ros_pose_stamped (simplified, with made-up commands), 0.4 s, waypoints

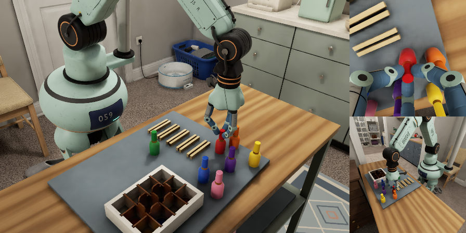R 508 97 89, 1 0 -100, 79 62 0, 12, tips 0 -14 147, 12 7 147, -12 7 147. Base. Camera 880 -487 586, -58 60 -55, 71 70 1
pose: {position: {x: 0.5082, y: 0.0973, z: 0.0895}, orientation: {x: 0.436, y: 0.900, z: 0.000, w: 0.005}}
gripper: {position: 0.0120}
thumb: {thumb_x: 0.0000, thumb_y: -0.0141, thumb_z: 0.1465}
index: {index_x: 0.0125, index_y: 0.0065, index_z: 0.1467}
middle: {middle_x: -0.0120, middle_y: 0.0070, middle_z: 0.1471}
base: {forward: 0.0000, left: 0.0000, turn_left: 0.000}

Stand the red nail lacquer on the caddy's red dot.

pose: {position: {x: 0.5082, y: 0.0973, z: 0.1295}, orientation: {x: 0.432, y: 0.902, z: 0.000, w: 0.004}}
gripper: {position: 0.0000}
thumb: {thumb_x: 0.0000, thumb_y: -0.0038, thumb_z: 0.1418}
index: {index_x: 0.0015, index_y: 0.0007, index_z: 0.1404}
middle: {middle_x: 0.0013, middle_y: -0.0005, middle_z: 0.1396}
base: {forward: 0.0001, left: 0.0001, turn_left: 0.000}
